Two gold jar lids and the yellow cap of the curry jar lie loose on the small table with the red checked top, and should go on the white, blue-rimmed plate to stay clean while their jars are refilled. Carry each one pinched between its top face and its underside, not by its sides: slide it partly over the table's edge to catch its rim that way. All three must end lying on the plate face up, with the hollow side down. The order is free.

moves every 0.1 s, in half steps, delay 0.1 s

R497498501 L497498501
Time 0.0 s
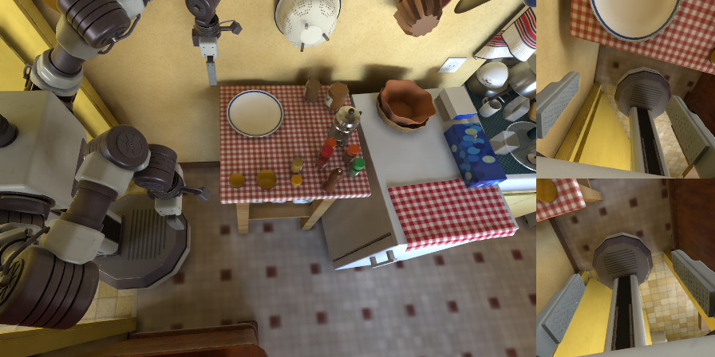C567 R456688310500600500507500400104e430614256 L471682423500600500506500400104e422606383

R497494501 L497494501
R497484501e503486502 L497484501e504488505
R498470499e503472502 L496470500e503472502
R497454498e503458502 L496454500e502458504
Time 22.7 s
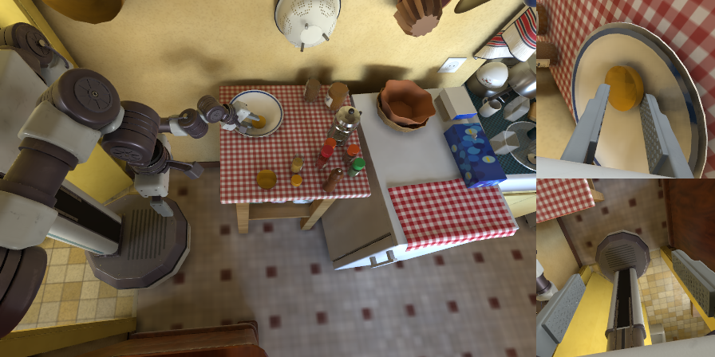C567 R456656310500600500507500400104e430582256 L507745416565571528435571472036e399721393

hold
hold
L490474498501500496500
L484452492504500491500
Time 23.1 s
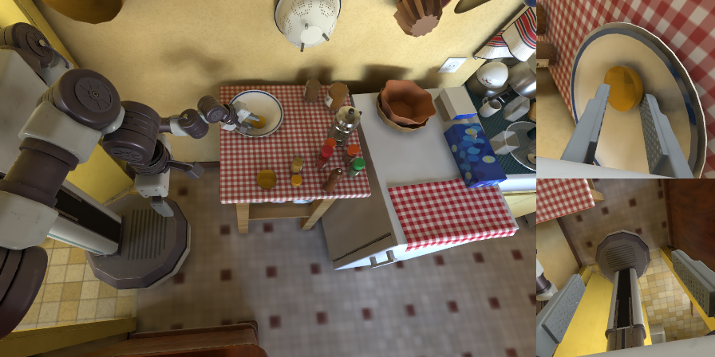C567 R456656310500600500507500400104e430582256 L507745416565571528435570472036e399721393

L487440472505506487500e497502507
L497446445505512487500
L515460420502520488500
L530480404502524490500
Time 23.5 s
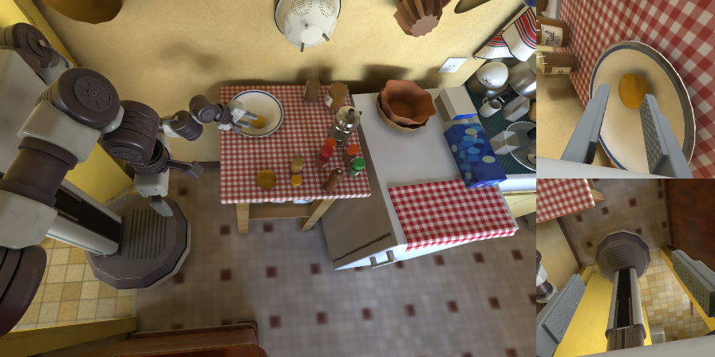C567 R456656310500600500507500400104e430582256 L506734409572564526440576477036e398722395

L537492394502528490500
L536496394502528490500e495498445
L535496396500530489500e497496445
L536498394500530489500e501494451
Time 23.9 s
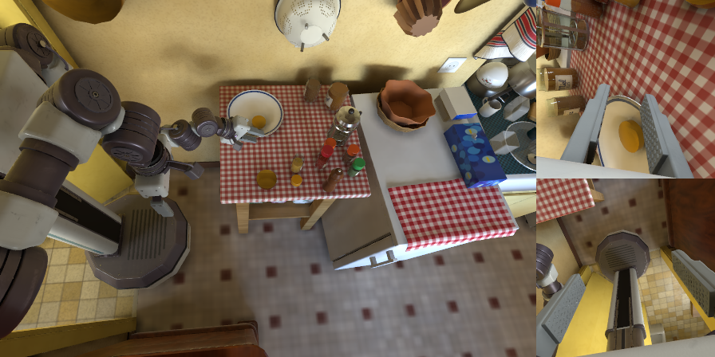C567 R456656310500600500507500400104e430582256 L513732389579559513442580489036e397722387

L537502396500528489500e507494464
L537502394502528490500e516492487
L535504396502530490500e520490493
L532508403502528490500
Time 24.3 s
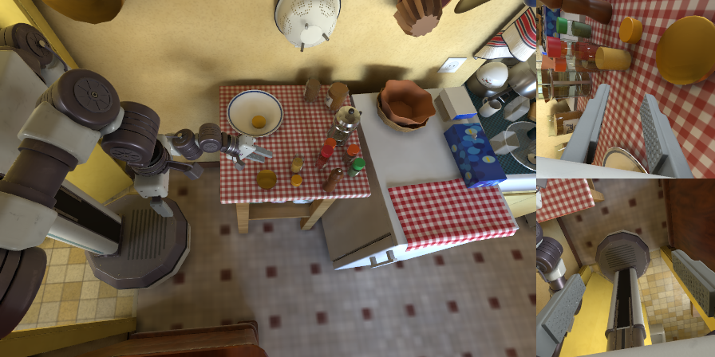C567 R456656310500600500507500400104e430582256 L521733368584554498446584501036e398720380

L522518429499520491500
L511524459500512496500
L504520484
hold
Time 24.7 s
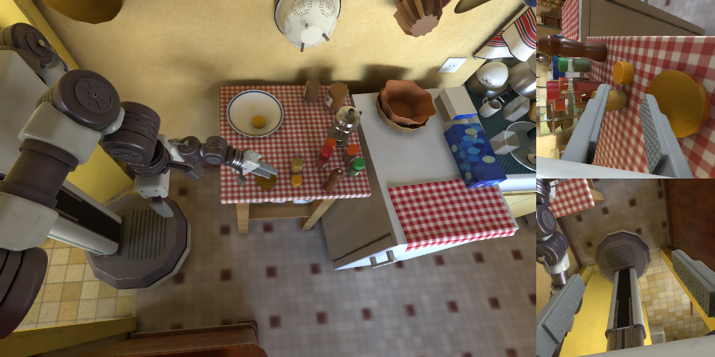C567 R456656310500600500507500400104e430582256 L525737355585550488450586508036e401719378

hold
L497498503
hold
L497504503
L497514501
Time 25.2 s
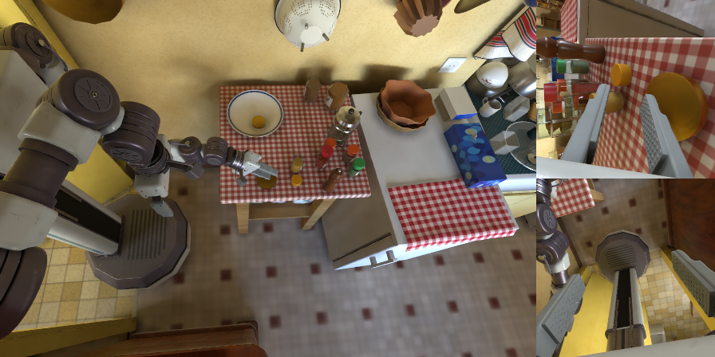C567 R456656310500600500507500400104e430582256 L525737355585550488450586508036e401719378

L497522503
L497524503
L489516502
L472508500e482512519
